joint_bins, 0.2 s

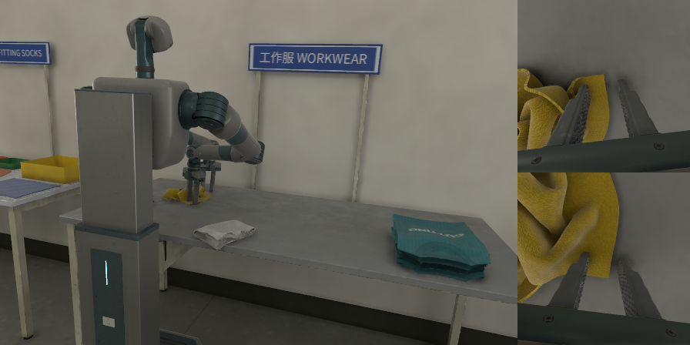R joints 64 9 -90 89 -117 81 109, 550 65 819, 3 6 -100, -47 -88 -7, 41. L joints 74 -4 -103 21 94 -75 -106, 768 80 816, -6 6 -100, 74 -67 -8, 40. Torso joints 795. Base. Camera -1044 -733 1375, 94 26 -22, 28 -96 5

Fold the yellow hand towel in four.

127 128 127 127 127 127 127 82 126 124 129 119 128 128 123 80 128 128 128 128
